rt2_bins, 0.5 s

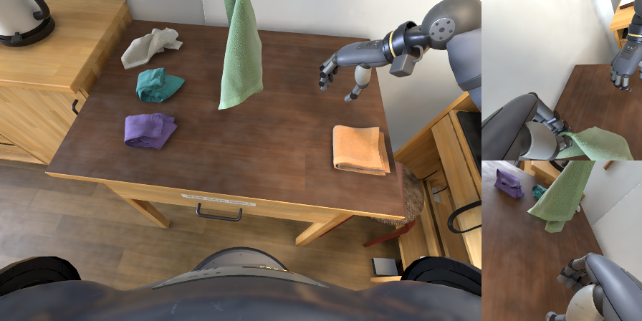R 521 -228 934, -2 2 -100, 64 77 0, 46, tips 15 16 124, 21 77 125, 4 77 125, -12 78 122, -27 80 110. L 588 1 1138, 0 0 -100, -69 72 0, 0, tips 16 -39 125, 23 -52 126, 4 -50 124, -12 -47 122, -27 -49 109. Base. Head 0 62. Camera 114 0 1347, 47 0 -88, 0 -100 0

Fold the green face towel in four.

0 145 138 134 154 159 128 165 128 131 128 128 125 128 128 127 128 128 126 128 128 125 128 128 127 128 128 127 102 255 128 128 128 128 128 128 128 128 128 128 128 128 128 128 128 128 128 128 128 128
